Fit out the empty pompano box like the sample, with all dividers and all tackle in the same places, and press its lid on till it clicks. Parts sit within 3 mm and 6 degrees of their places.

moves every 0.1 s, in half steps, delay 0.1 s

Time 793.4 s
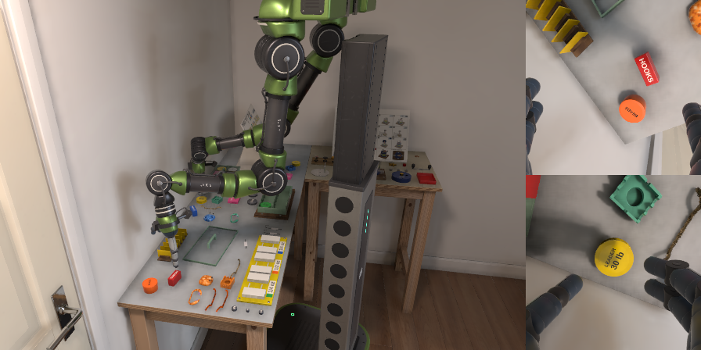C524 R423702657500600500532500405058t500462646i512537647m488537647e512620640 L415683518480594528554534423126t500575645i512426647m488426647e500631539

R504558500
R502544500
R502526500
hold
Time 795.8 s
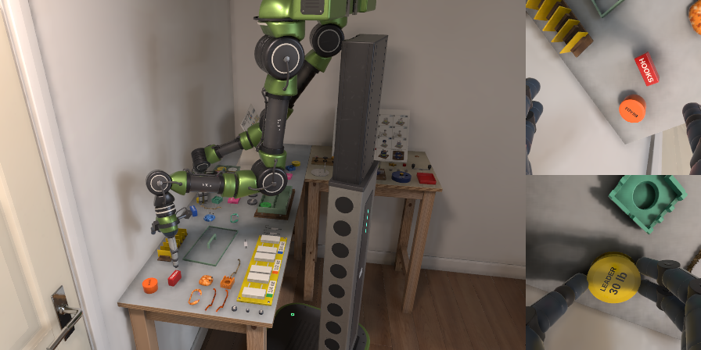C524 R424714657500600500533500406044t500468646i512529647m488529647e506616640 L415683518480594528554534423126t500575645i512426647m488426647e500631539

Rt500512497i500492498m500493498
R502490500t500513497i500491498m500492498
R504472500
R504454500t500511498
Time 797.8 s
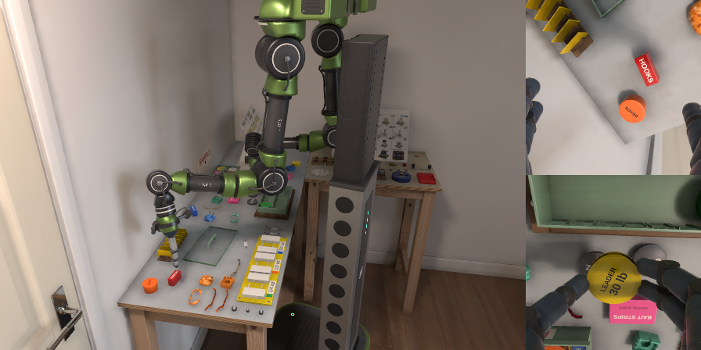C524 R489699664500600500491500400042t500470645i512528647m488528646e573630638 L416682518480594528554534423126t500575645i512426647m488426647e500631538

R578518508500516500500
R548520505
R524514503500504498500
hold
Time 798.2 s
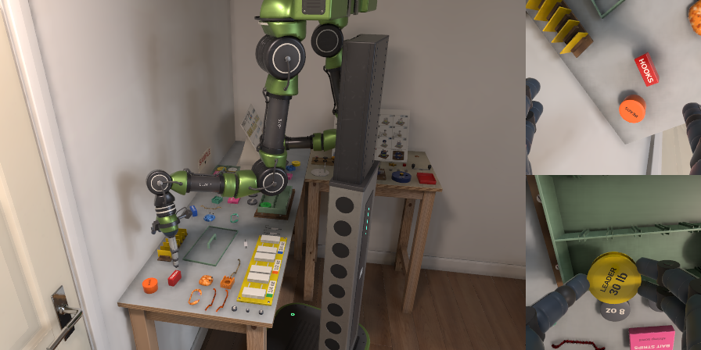C524 R504701665499600500481499402042t500470645i512528647m488528646e585627635 L416682518480594528554534423126t500575645i512426647m488426647e500631538

hold
hold
hold
R504510498t500509498i500492498m500493499
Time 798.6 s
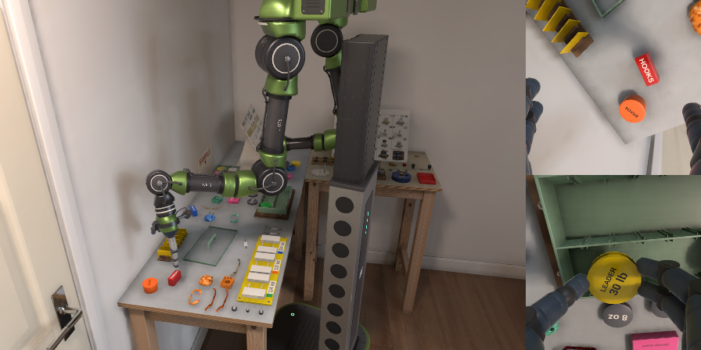C524 R505702666500600500481500402042t500470645i512528647m488528646e585627635 L415683518480594528554534423126t500575645i512426647m488426647e500631538

R504522498498500502500t500508498i500493498m500494499
R504534500t500507498m500495499
R502538500t500506499i500494499
R502538500m500495499
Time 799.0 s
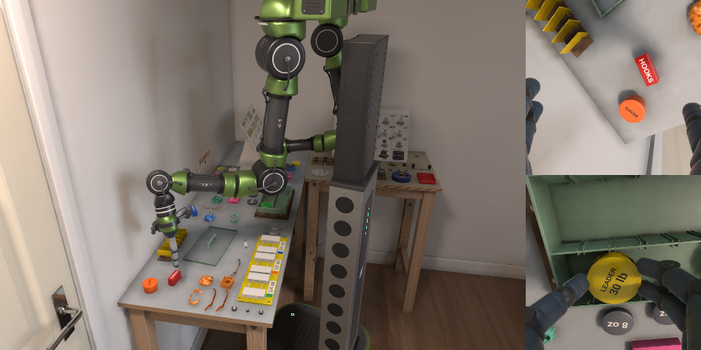C524 R506706665500600499481499402042t500470645i512529647m488529647e585627635 L416683518480594528554534423126t500575645i512426647m488426647e500631538

R502532500t500506499i500495499m500496499
R502522500
Rt500506499
hold
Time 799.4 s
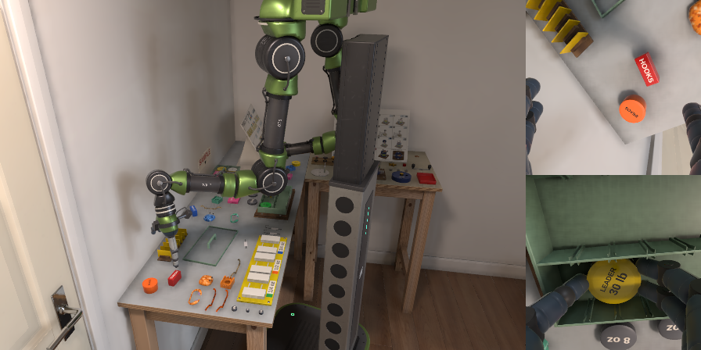C524 R506711665500600499481499402043t500469645i512529647m488529646e583628635 L416683518480594528554534423126t500575645i512426647m488426647e500631538

Rt500505499
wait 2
Rt500503500i500498500m500498500
Rt500501500i500500501m500500501
Rt500499500i500502500m500502500
Rt500497500i500503500m500503500
hold
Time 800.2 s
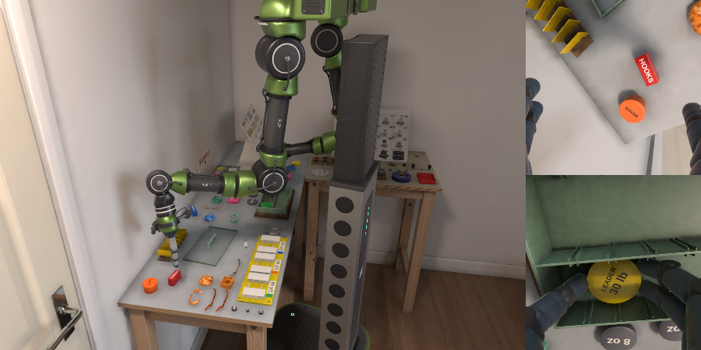C524 R506712665500600499481499402045t500469645i512530647m488530647e583628635 L416683518480594528554534423126t500575645i512426647m488426647e500631538

hold
Ri500502500m500502500
hold
R502492500
R502482500
R502472500
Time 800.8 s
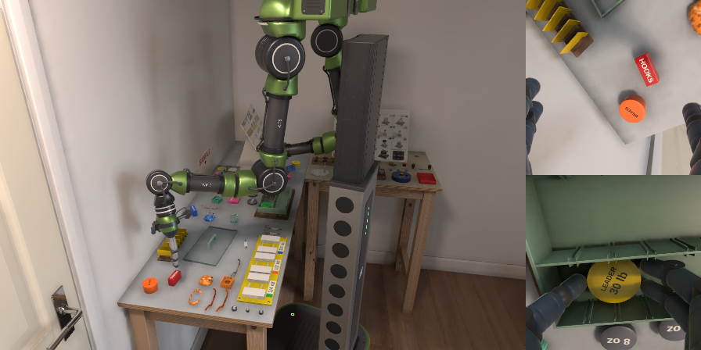C524 R506711665500600499481499402050t500466645i512533647m488533647e583628635 L416683518480594528554534423126t500575645i512426647m488426647e500631538

R502464500
R502458500
R502452500
R501452514500504500500
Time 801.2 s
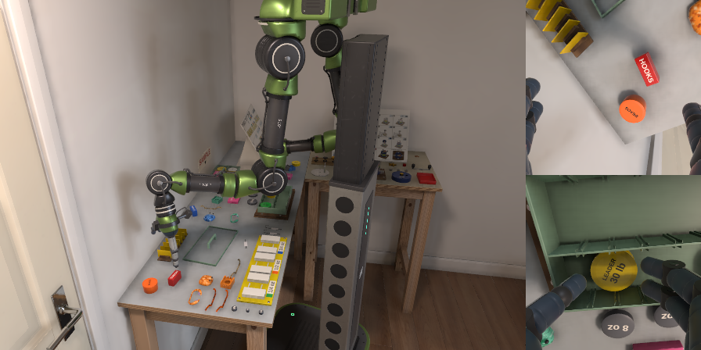C524 R506706666499600499481499402050t500466645i512533647m488533647e585627635 L416683518480594528554534423126t500575645i512426647m488426647e500631538

R498458540500512500500
R494470576500522500500
R493482608502528498500
R491490628502532498500
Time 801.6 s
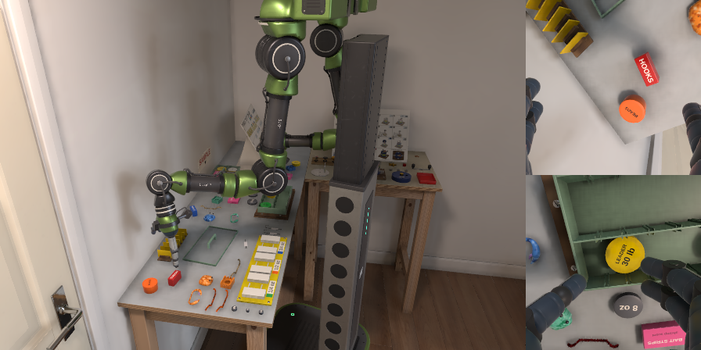C524 R505698671499600498475498403050t500466645i512533647m488533647e583627632 L416682518480594528554534423126t500575645i512426647m488426647e500631538

R490492638502536498500
R489494642502536500500
R489494644502536500500
R492494636502534498500
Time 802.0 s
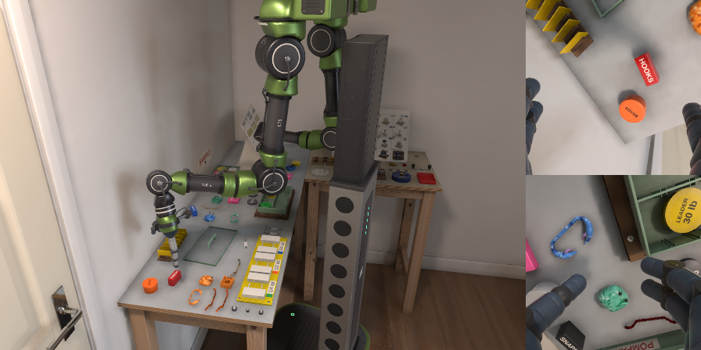C524 R504697694499600499456498410050t500466645i512533647m488533647e568630632 L415683518480594528554534423126t500575645i512426647m488426647e500631538

R493494624502532498500
R495494604502528498500
R495494582502522498500
R496496554502514498500
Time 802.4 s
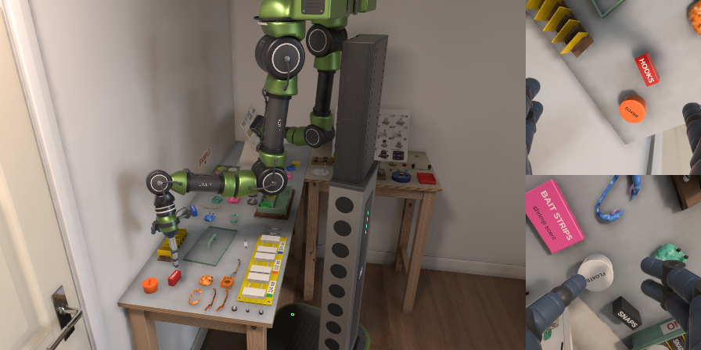C524 R502696716500600499439499420050t500466645i512533647m488533647e554631643 L416682518480594528554534423126t500575645i512426647m488426647e500631538

R499498528
R501498508502502500500
hold
hold
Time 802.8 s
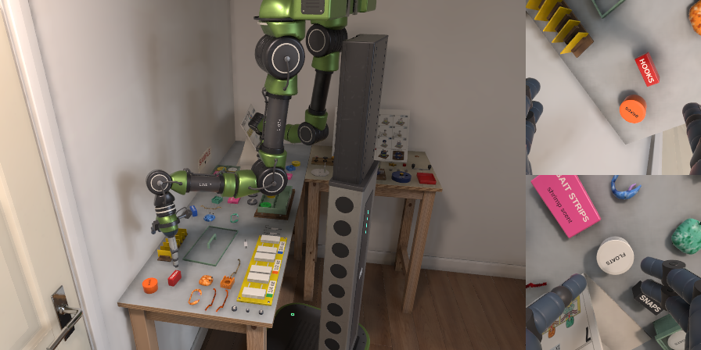C524 R502696723500600499435500424050t500466645i512533647m488533647e549631648 L416682518480594528554534423126t500575645i512426647m488426647e500631538

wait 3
R500500500
R500500498
R500500498
hold
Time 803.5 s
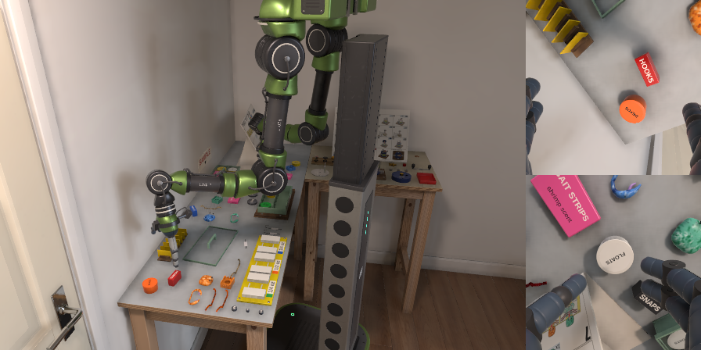C524 R502696723500600500435500424050t500466645i512533647m488533647e549631647 L416682518480594528554534423126t500575645i512426647m488426647e500631538

hold
R502520498t500496500i500504500m500504500
R502540496t500495500i500505500m500505500
R502558496
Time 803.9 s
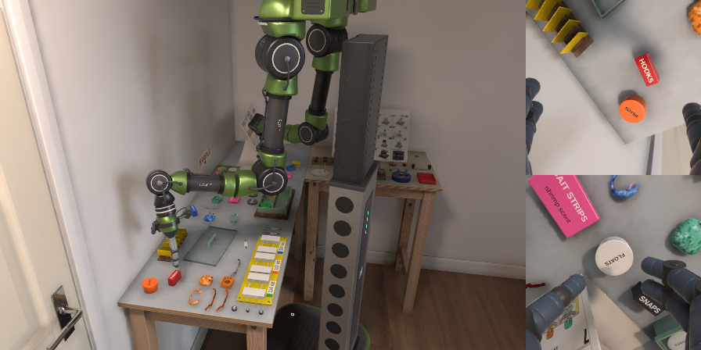C524 R502698723500600500435500424053t500464645i512535647m488535647e549631648 L416682518480594528554534423126t500575645i512426647m488426647e500631538

R500562498
R502556498
R502544498
R502526498
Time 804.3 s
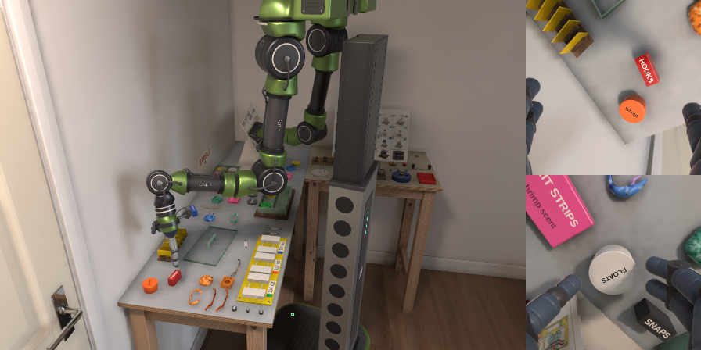C524 R502708723500600500435500424060t500461645i512538647m488538647e548631649 L416682518480594528554534423126t500575645i512426647m488426647e500631538

R502512500
hold
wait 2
Rt500505500i500495500m500495500
hold
